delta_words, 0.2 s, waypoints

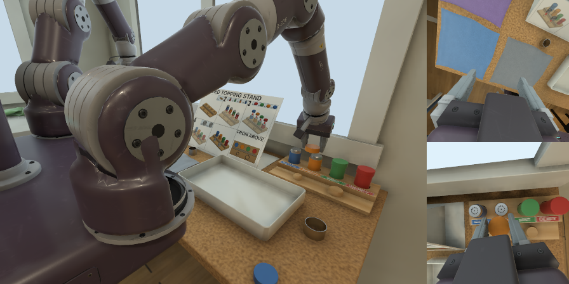R 341 261 645, 30 87 39, 79 0 -62, 45. L -318 147 865, 5 100 7, 82 0 -57, 94. Base. Camera 393, 1 37 93, 100 -2 0

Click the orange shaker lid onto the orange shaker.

R right 28 down 11 away 21 cw 3 tipright 1 close 10 L right 0 tipaway 0 B500500500
